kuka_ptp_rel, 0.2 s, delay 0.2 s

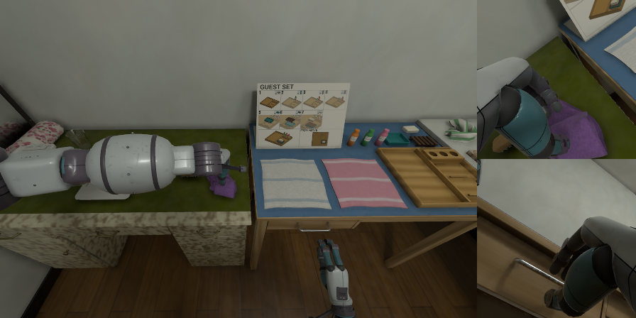R joints 9 47 -44 95 -117 -76 147, 468 -311 659, 97 1 -23, 23 -1 97, 26, tips 22 34 153, 30 81 155, 6 81 155. L joints 98 41 -94 116 30 -73 83, 687 58 818, 3 -1 -100, -100 4 -3, 38, tips 21 -29 153, 30 -87 155, 6 -88 154. Torso joints 440. Base. Head 0 46. Camera 215 0 1397, 70 0 -72, 0 -100 0

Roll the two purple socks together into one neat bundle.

R: PTP_REL {A1 0.04, A2 -0.01, A3 0.00, A4 -0.05, A5 0.03, A6 0.03, A7 0.05}
R: GRIP(25.7)
L: PTP_REL {A1 0.04, A2 0.07, A3 -0.05, A4 0.36, A5 -0.14, A6 -0.04, A7 -0.44}
L: GRIP(37.9)
